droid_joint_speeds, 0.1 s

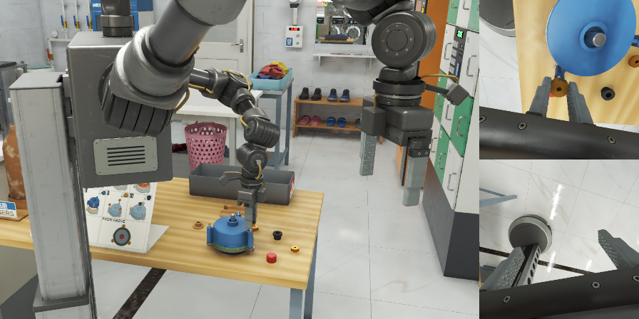R joints -18 131 19 112 -69 33 132, 416 -478 505, 0 0 -100, 0 -100 0, 110. L joints 73 26 -109 109 -69 -23 135, 404 177 118, 0 0 -100, 60 80 0, 24. Torso joints 893. Base. Camera 30 -1045 765, 25 91 -33, 96 -26 1

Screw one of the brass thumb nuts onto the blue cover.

[0.00, 0.00, 0.00, 0.00, 0.00, 0.00, 0.00, 0.00, -0.05, 0.00, -0.01, -0.07, 0.04, -0.03, -0.07, 1.00, 0.000, 0.000, 0.000, 0.00]
